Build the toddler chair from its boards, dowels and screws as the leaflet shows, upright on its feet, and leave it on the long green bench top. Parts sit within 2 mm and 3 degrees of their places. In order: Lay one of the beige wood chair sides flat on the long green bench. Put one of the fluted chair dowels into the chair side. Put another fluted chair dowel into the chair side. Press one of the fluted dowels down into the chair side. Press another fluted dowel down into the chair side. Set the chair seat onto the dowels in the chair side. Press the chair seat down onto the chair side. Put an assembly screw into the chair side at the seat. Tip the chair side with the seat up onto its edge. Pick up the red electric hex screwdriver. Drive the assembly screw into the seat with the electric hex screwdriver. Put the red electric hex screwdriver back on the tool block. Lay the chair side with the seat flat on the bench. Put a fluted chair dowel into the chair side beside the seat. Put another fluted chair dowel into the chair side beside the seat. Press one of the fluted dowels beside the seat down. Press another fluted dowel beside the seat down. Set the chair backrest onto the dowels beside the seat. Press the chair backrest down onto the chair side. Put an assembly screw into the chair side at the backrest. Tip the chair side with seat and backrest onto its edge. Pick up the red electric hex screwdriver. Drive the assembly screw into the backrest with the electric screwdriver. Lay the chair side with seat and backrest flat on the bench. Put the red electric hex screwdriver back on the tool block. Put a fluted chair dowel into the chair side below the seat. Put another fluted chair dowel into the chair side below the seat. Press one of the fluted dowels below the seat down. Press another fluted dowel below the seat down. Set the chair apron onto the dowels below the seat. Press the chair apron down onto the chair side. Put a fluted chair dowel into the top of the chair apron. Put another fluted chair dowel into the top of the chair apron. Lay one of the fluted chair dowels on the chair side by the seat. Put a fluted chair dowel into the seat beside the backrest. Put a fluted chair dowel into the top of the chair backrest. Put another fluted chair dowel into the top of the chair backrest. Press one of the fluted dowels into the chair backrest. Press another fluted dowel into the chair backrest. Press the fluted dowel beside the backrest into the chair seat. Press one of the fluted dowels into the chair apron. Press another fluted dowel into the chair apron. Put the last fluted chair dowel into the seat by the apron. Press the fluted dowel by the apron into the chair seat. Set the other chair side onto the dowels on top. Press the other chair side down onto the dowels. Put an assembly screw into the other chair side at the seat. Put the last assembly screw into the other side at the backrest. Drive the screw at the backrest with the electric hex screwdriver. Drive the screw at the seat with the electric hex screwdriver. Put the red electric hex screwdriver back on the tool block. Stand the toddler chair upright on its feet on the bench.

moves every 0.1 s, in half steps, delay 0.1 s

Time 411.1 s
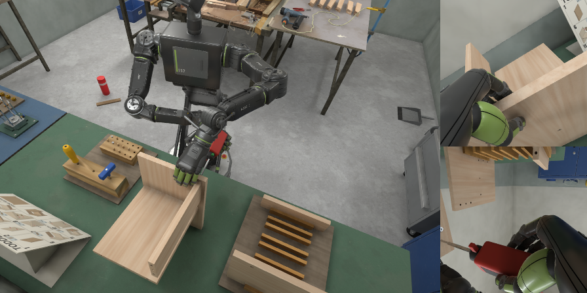C551 R504678395497438421580546461037t518517625i522569625m504569626r487569621l473566609e415694460 L479677360476596488540522589011t517466622i520440625m505440626r488440622l473440610e561635435

R410442515520512476500 L548558590471496514500t506456472m500516492r500508497l500505499
R406448503521514474500e447484504 L546562585471496514500
R402450497523514475500t495519496r500498500l499500500 L543566580471496514500
R402450497523514475500 L541568575471496514500
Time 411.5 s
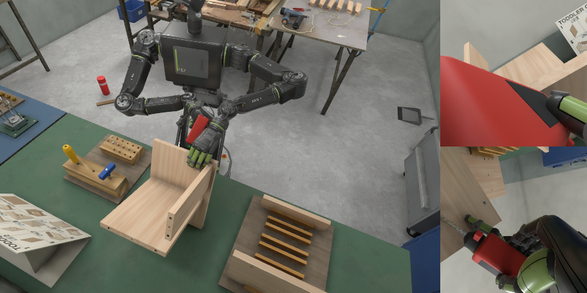C551 R486667401481453414584539461037t518518625i522570625m504569626r487568621l473567609e404692462 L487682379465587464536548580011t517466622i520440625m506440626r487440622l473440610e583646446

R397454493525514476500 L541572570471496514500
R403454495523512475500t500518497m500493497r501498500 L537574564469496513500
R405454496523514475500 L534576561471496514500
R407458495522514477500 L533576558471496514500e514562545
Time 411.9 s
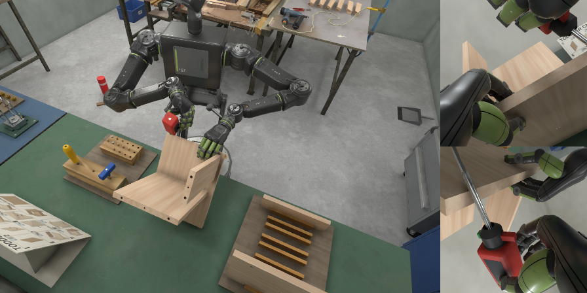C551 R465658401467475409587530460037t514518624i522570625m504570626r487566621l473567609e393688464 L494693394456570444530570564011t517466623i520440625m506440625r487441621l473441609e595664459

R405464494520512476500t502519496r500499500l500499500 L530576555470496516500e506556535
R403476495523512475500 L523578555468498515500e495558524
R400492497523512475500 L520584553465498516500e483562510
R399508498523514475500 L516588552465498516500
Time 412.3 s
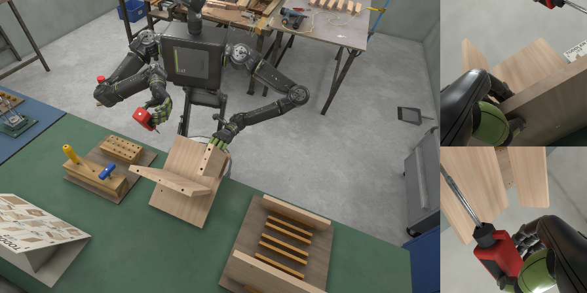C551 R444652400456498410587521456037t516518625i522570625m504569625r488565621l473566609e383683467 L500707406451550429521586546011t517467623i520441625m506441625r487441621l472442609e597676467

R400518497523514475500r500498500 L513592548465500516500t506453470i499525487m499514493r501506498l501503499
R403522495523514475500 L509590542465500516500
R403524495523512475500 L507588537467500517500
R403526495525512476500 L503574531472500515500i498524489m500512494
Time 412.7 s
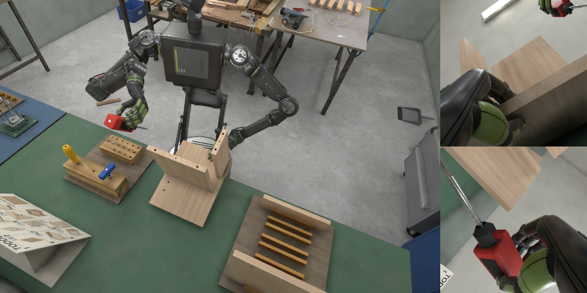C551 R423656399449522417586513451037t517518625i522570625m504569625r488564621l473566609e372683476 L503726414447525419511597522011t517468623i521442624m504442625r487442621l473443609e590692468

R403526495525514476500 L501556524478502511500
R405526496523514475500 L500540515484500509500
R405528496523512475500 L502536512486500507500
R405532494523512475500 L501530509489500506500
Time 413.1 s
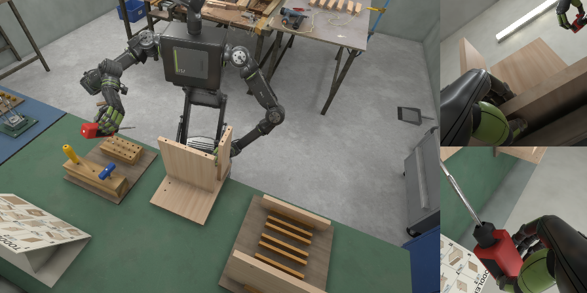C551 R402664398448547428583506444037t517518625i522570625m504569625r488564621l473566609e364682486 L504740417446506416503600505011t517469624i521443625m503442625r487443621l473443609e578705469

R408540493522512477500
R425550494518510481500 L500502504t507450468i499524488l500501500
R458560496510506491500
R486552498503502497500
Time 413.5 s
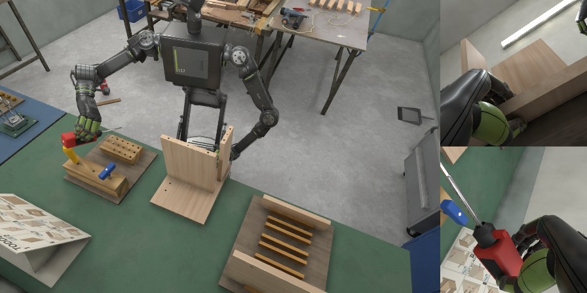C551 R383674396453566441579501439037t517518625i522570625m504569625r488564621l473566609e359681493 L504743418446499416500600499011t516468623i520442625m503442625r487442621l473443609e574710469

R499526502
hold
hold
hold
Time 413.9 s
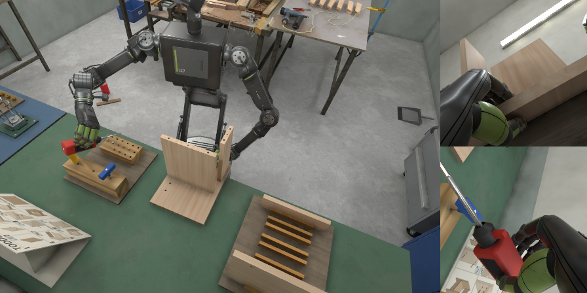C551 R381681396454568443578501438037t517518625i522570625m504569625r488564621l473566609e359684496 L504744418446500416501600499011t516468623i519442625m503441625r487442621l472442609e574710469

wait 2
R503494503
hold
R503494503
hold
Li501526487m502514493l499502499
L503504503t506458476i501521490m502511495r501505498
Lt502483494i501508497m501504498r500502499l500501500
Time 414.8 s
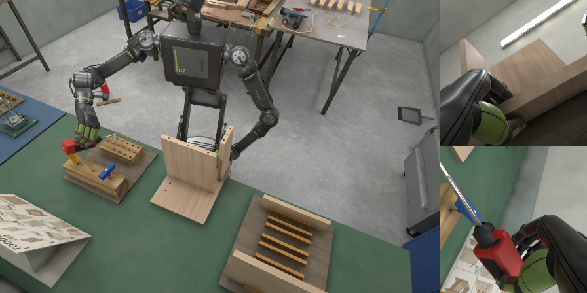C551 R381681396453567443578501438037t517518625i522570625m504569625r488564621l473566609e359684496 L504744418446500416501600499011t516467623i519441625m504441625r487441622l472442609e574710469

L503504503t500501500i501500500m499500500r500499500l500499500
Lt500503500i501498500m499498500r500498500l501497500
Lt500505500i500496500m499496500r500496500l500496500
L501502503t500515500i500486499m500486499r500490499l500485500
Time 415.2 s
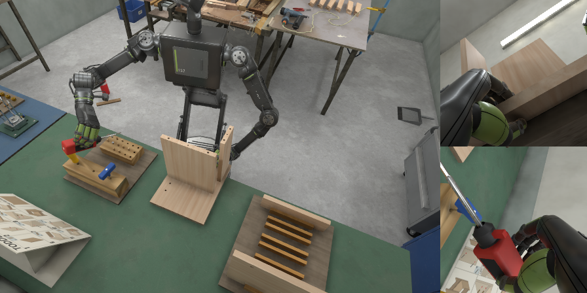C551 R381681396453567443578501438037t517518625i522570625m504569625r488564621l473566609e359684496 L504744418446500416500600500017t516469623i519437626m503437626r487438622l472439609e574710469

Lt499513501i502484499m501484499r501489499
Lt499508501i502490500m501490500r501489500l500488500
Li502498501m501498500r500494500
Li501502500m500502500
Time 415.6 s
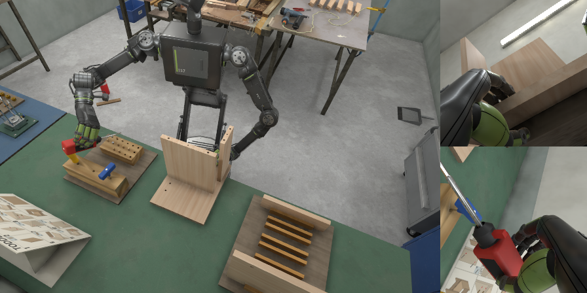C551 R381681396453567443578501438037t517518625i522570625m504569625r488564621l473566609e359684496 L504745418446500416500600500045t515482624i521423625m504423625r488425621l472423610e574710469

Lt500499500i500502500m500502500
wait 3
L502500501
hold
L502500505
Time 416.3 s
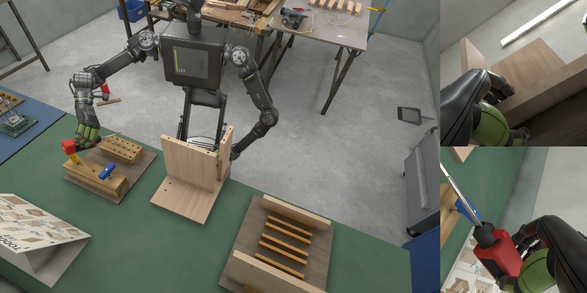C551 R381681396453567443578501438037t517518625i522570625m504569625r488564621l473566609e359684496 L504745418446500416500600500042t515482624i521425625m504425625r487424621l472422610e573710469

L518498531
L537498558e527490517
L548498573e534488522
L547498571
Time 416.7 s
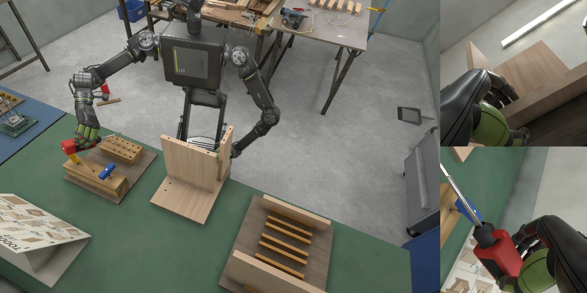C551 R381681396453568443578501438037t517518625i522570625m504569625r488564621l473566609e359684496 L508745424446500416500600500042t515482624i521425625m504425625r487424621l472422610e577709472

L529500546
Ri498486497 L510498517
hold
hold
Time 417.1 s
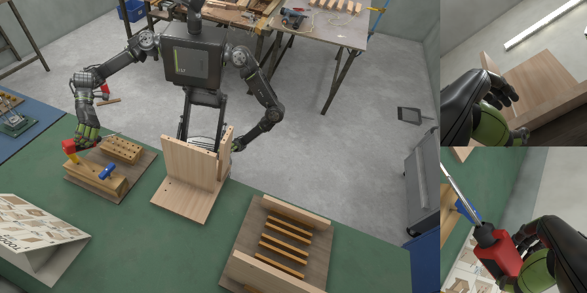C551 R381681396453567443578501438037t517518625i521570626m504569625r488563621l473566609e359684496 L514745434446500416500600500042t515482624i521425625m504425625r487424621l472422610e581708475

R504498501491500512500
R505498504480500522500
R505500504474500526500
R503500503474500526500
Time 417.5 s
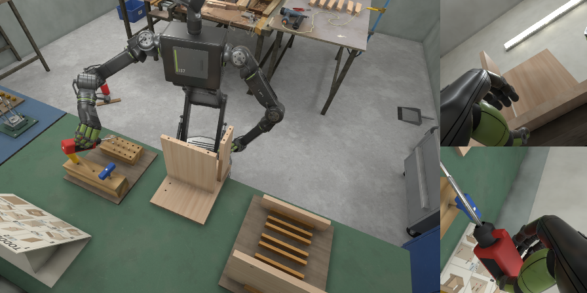C551 R381681396448559438578503438037t517518625i520570626m504569625r488563621l473566609e359685498 L514745434446500416500600500042t515482624i521425625m504425625r487424621l472422610e581708475

R503502503476500527500
R503502503476500527500
R504502501476500527500
R504502501476500527500
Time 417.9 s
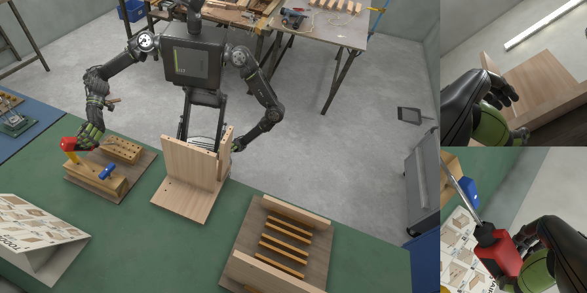C551 R381681395439536430577507437037t517518625i520570626m504569625r488563621l473566609e359690503 L514745434446500416500600500042t515482624i521425625m504425625r487424621l472422610e581708475

R504502501474500526500
R504502501474500526500t499519497i500486496r500499500
R502502501476500527500
R500502500476500527500
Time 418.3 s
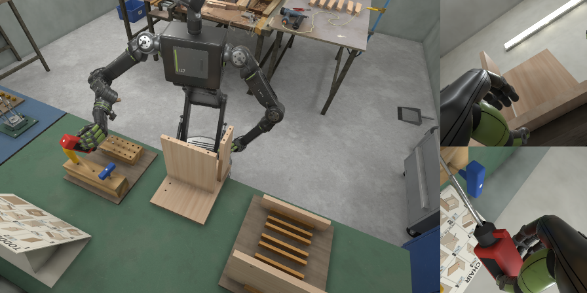C551 R381681395434510425575511435037t517518625i521570626m504569625r488563621l473566609e361696508 L514745434446500416500600500042t515482624i521425625m504425625r487424621l472422610e581708475

R500502500476500527500
R502502501476500527500
R500502500474500526500
R500506500474500526500
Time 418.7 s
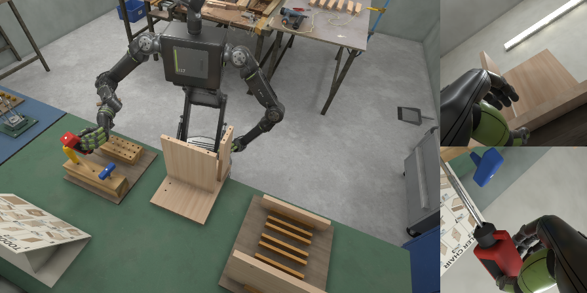C551 R381681394435483426573514433037t517517625i521569626m504568625r488563621l473566609e366704512 L514745434446500416500600500042t515482624i521425625m504425625r487424621l472422610e581708475

R500508500477500525500
R500510500482502523500
R499508502490502515500
hold
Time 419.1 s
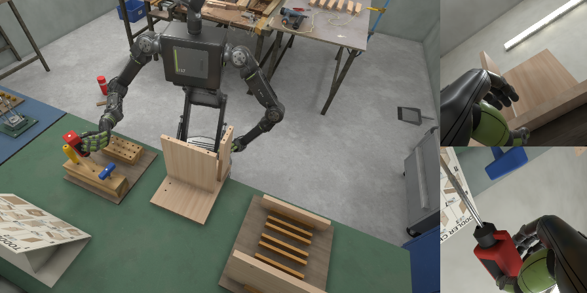C551 R381683394440460431570515431037t517517625i521569625m504568625r488563621l473566609e377715515 L514745434446500416500600500042t515482624i521425625m504425625r487424621l472422610e581708475

R501496503
hold
R500496500
R496498494
R494500489
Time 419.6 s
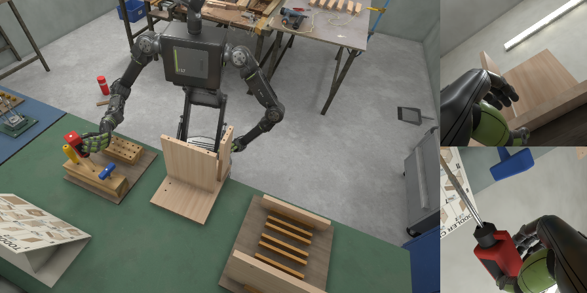C551 R381683394441457432570516430037t517517625i521569625m504568625r488563622l473566609e379717515 L514745434446500416500600500042t515482624i521425625m504425625r487424621l472422610e581708475

R491502486
R491502486t498520496r500499500
R495498491
hold
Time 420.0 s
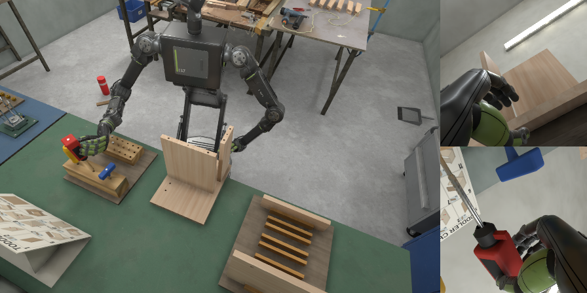C551 R379684391441457432570516430037t517517625i521569625m504568625r488563622l473566609e380717513 L514745434446500416500600500042t515482624i521425625m504425625r487424621l472422610e581708475

hold
hold
hold
R501504503
R501510503
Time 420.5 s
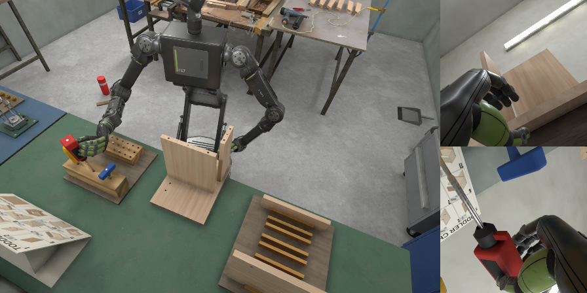C551 R379684390441457432570516430037t516517625i521569625m504568625r488563622l473566609e380717512 L514745434446500416500600500042t515482624i521425625m504425625r487424621l472422610e581708475

R501512503
R501510503
hold
R499500502
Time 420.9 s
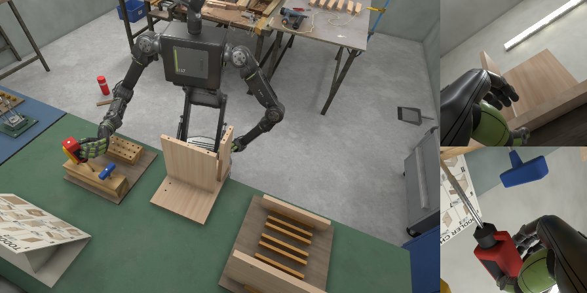C551 R379687390441457432570516430037t516517625i521569625m504568625r488563622l473566609e383719513 L514745434446500416500600500042t515482624i521425625m504425625r487424621l472422610e581708475

hold
Rt501520496
hold
hold
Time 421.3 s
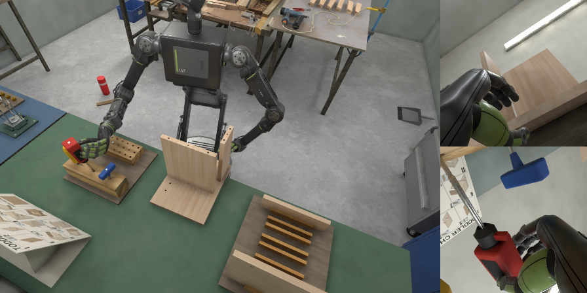C551 R379687390441457432570516430037t516517625i521569625m504568625r488563622l473566609e383719513 L514745434446500416500600500042t515482624i521425625m504425625r487424621l472422610e581708475

hold
hold
hold
hold
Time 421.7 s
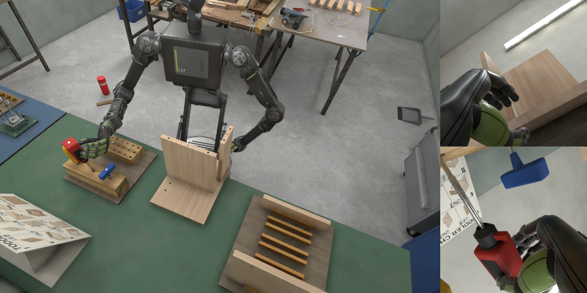C551 R379687390441457432570516430037t516517625i521569625m504568625r488563622l473566609e383719513 L514745434446500416500600500042t515482624i521425625m504425625r487424621l472422610e581708475

hold
hold
hold
hold
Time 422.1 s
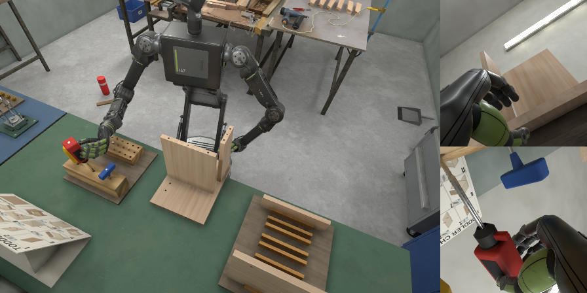C551 R379687390441457432570516430037t516517625i521569625m504568625r488563622l473566609e383719513 L514745434446500416500600500042t515482624i521425625m504425625r487424621l472422610e581708475

hold
hold
hold
hold
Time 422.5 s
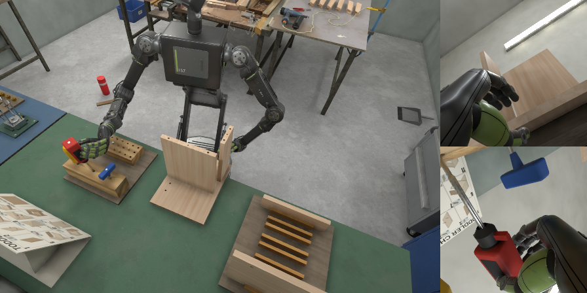C551 R379687390441457432570516430037t516517625i521569625m504568625r488563622l473566609e383719513 L514745434446500416500600500042t515482624i521425625m504425625r487424621l472422610e581708475

hold
hold
hold
hold
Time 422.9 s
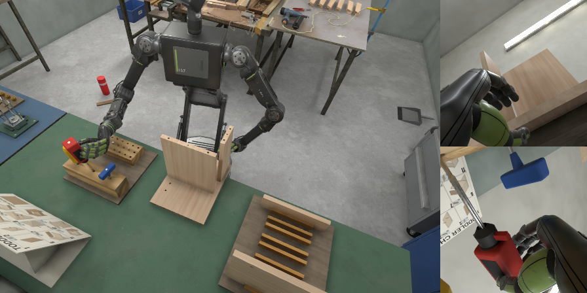C551 R379687390441457432570516430037t516517625i521569625m504568625r488563622l473566609e383719513 L514745434446500416500600500042t515482624i521425625m504425625r487424621l472422610e581708475

hold
hold
Rt502520496m499495498
hold
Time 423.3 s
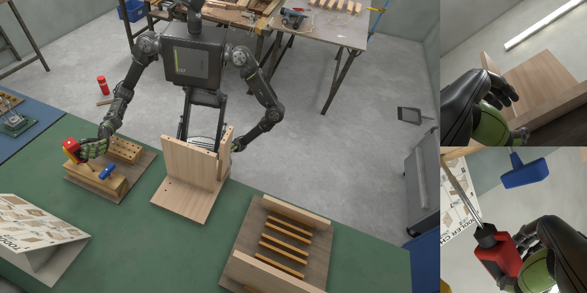C551 R379687390441457432570516430037t516517625i521569625m504568625r488563622l473566609e383719513 L514745434446500416500600500042t515482624i521425625m504425625r487424621l472422610e581708475

hold
hold
hold
hold
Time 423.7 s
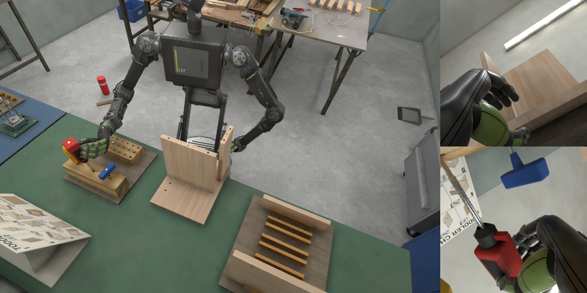C551 R379687390441457432570516430037t516517625i521569625m503568625r488563622l473566609e383719513 L514745434446500416500600500042t515482624i521425625m504425625r487424621l472422610e581708475

hold
hold
hold
R502504505505500493500
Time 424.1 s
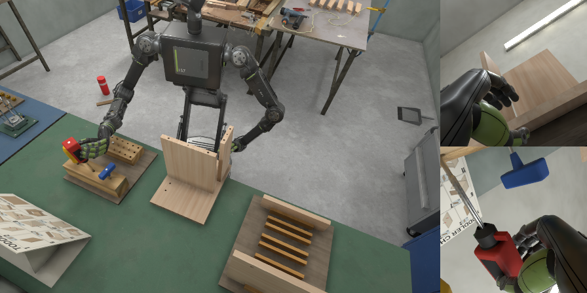C551 R379687390441457432570516430037t516517625i521569625m503568625r488563622l473566609e383719513 L514745434446500416500600500042t515482624i521425625m504425625r487424621l472422610e581708475

R503510508510502487500
R503514508512504486500
R503516508515504484500
R502520505517504485500
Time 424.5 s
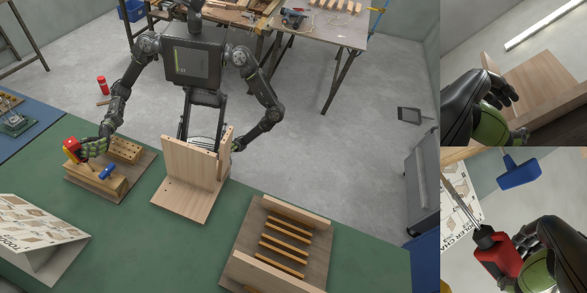C551 R380688391438463431570515430037t515517625i521569625m503568625r487563622l473566609e379716513 L514745434446500416500600500042t515482624i521425625m504425625r487424621l472422610e581708475

R502522505517502485500t505521496i500488496r501498499
R502522505517502483500
R500524504517504483500
R500524504517504485500t507521496m501496499r501500500
